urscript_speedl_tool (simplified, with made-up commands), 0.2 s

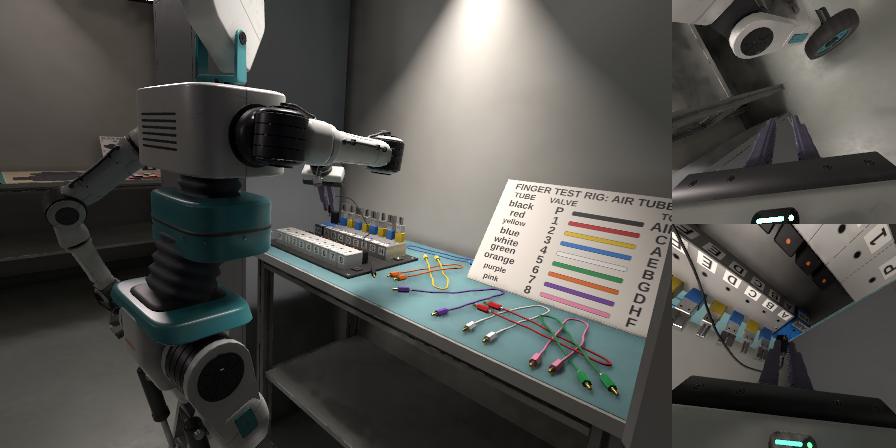R -10 234 1338, 16 79 59, -96 0 27, 12. L -519 694 1152, 48 85 21, -80 52 -29, 30. Base. Camera 1207, 1 21 98, 100 -5 0

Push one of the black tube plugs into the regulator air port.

right: speedl(in_tool([-0.002, 0.072, 0.080, 0.00, -0.04, -0.02]), a=5)
right: rq_move(255)
left: speedl(in_tool([0.000, 0.000, 0.000, 0.00, 0.00, 0.00]), a=5)
left: rq_move(196)
set_base([0.000, 0.000, 0.00])
